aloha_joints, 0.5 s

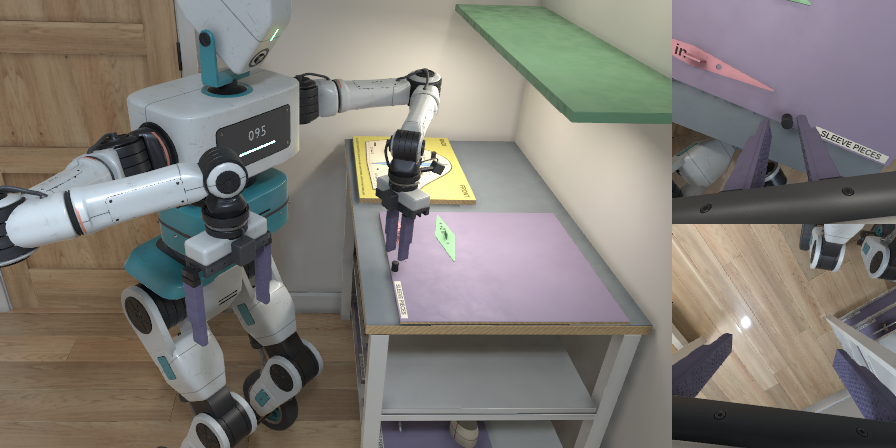R joints 107 66 -91 126 -75 98 -119, 349 -269 167, 0 0 -100, 0 100 0, 128. L joints 93 57 -98 126 -91 85 141, 362 220 59, 0 0 -100, 95 -31 0, 33. Torso joints 292. Base. Camera 941 -781 795, -52 69 -51, 79 62 3
[1.632, 0.995, -1.709, 2.194, -1.593, 1.484, 2.456, 0.26, 1.876, 1.158, -1.589, 2.197, -1.317, 1.709, -2.085, 1.00, 0.292, 0.000, 0.000, 0.000]

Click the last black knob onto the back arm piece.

[1.590, 0.981, -1.727, 2.184, -1.643, 1.450, 2.464, 0.26, 1.876, 1.159, -1.589, 2.197, -1.317, 1.709, -2.085, 1.00, 0.292, 0.000, 0.000, 0.000]
